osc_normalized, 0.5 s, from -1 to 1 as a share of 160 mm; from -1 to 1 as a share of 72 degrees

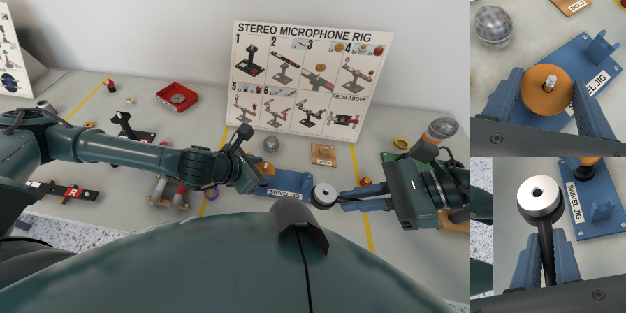R 325 -162 113, -3 75 -66, 100 4 0, 14. L 399 10 60, 53 -57 -63, -74 -68 0, 52. Base. Head 13 53. Camera 102 17 494, 59 14 -80, 23 -97 0

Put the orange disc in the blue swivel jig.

[0.000, 0.000, 0.000, 0.000, 0.000, 0.000, 1.00, 0.000, -0.001, -0.071, 0.000, 0.000, 0.000, 0.24, 0.000, 0.000, 0.000, 0.000, 0.000]
